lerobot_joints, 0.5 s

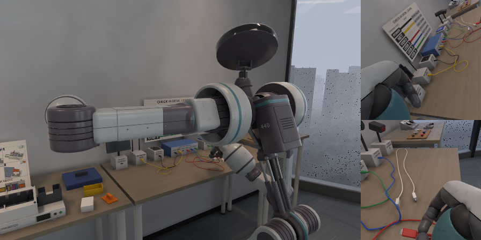R joints 19 10 -15 136 -33 -108 106, 543 -244 882, 57 9 -82, -3 -99 -13, 0, tips 25 46 133, 28 66 136, 9 55 78. L joints 91 93 -70 107 -57 52 129, 595 493 1086, 14 -10 -98, -60 78 -17, 9, tips 24 -38 133, 26 -80 135, 9 -54 93. Torso joints 482. Base. Camera -566 791 1425, 81 -55 -18, -56 -83 0
{"right_j1.pos": 19.3, "right_j2.pos": 9.8, "right_j3.pos": -15.4, "right_j4.pos": 135.8, "right_j5.pos": -32.7, "right_j6.pos": -108.1, "right_j7.pos": 106.4, "right_grip.pos": 0, "right_thumb_x.pos": 24.6, "right_thumb_y.pos": 46.0, "right_thumb_z.pos": 133.1, "right_index_x.pos": 27.6, "right_index_y.pos": 65.8, "right_index_z.pos": 135.7, "right_middle_x.pos": 8.9, "right_middle_y.pos": 55.5, "right_middle_z.pos": 78.5, "left_j1.pos": 91.2, "left_j2.pos": 92.8, "left_j3.pos": -69.6, "left_j4.pos": 106.7, "left_j5.pos": -57.2, "left_j6.pos": 52.1, "left_j7.pos": 129.4, "left_grip.pos": 8, "left_thumb_x.pos": 24.3, "left_thumb_y.pos": -37.6, "left_thumb_z.pos": 133.3, "left_index_x.pos": 26.2, "left_index_y.pos": -79.6, "left_index_z.pos": 135.2, "left_middle_x.pos": 8.8, "left_middle_y.pos": -54.4, "left_middle_z.pos": 92.8, "t1.pos": 482.2, "forward.pos": 0.0, "left.pos": 0.0, "turn_left.pos": 0.0}

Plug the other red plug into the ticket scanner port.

{"right_j1.pos": 15.0, "right_j2.pos": 13.9, "right_j3.pos": 4.6, "right_j4.pos": 137.2, "right_j5.pos": -15.5, "right_j6.pos": -102.1, "right_j7.pos": 101.3, "right_grip.pos": 0, "right_thumb_x.pos": 25.5, "right_thumb_y.pos": 54.6, "right_thumb_z.pos": 129.4, "right_index_x.pos": 29.6, "right_index_y.pos": 57.2, "right_index_z.pos": 130.9, "right_middle_x.pos": 8.9, "right_middle_y.pos": 55.5, "right_middle_z.pos": 78.4, "left_j1.pos": 91.2, "left_j2.pos": 92.8, "left_j3.pos": -69.5, "left_j4.pos": 106.8, "left_j5.pos": -57.4, "left_j6.pos": 52.2, "left_j7.pos": 129.6, "left_grip.pos": 8, "left_thumb_x.pos": 24.4, "left_thumb_y.pos": -37.0, "left_thumb_z.pos": 133.5, "left_index_x.pos": 25.7, "left_index_y.pos": -80.0, "left_index_z.pos": 135.0, "left_middle_x.pos": 8.8, "left_middle_y.pos": -54.4, "left_middle_z.pos": 92.9, "t1.pos": 482.0, "forward.pos": -0.2, "left.pos": 0.0, "turn_left.pos": 0.0}
